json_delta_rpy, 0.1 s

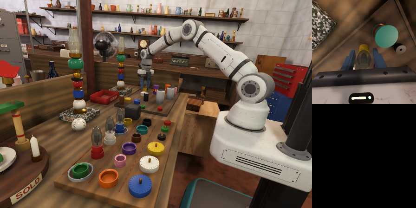R 695 -257 50, -1 1 -100, -43 -90 0, 43. Camera 167 747 340, 37 -86 -35, -90 -42 9

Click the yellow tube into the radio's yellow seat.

{"arm": {"position": {"x": 0.2, "y": 0.0, "z": 0.5}, "grip": 0.03}}
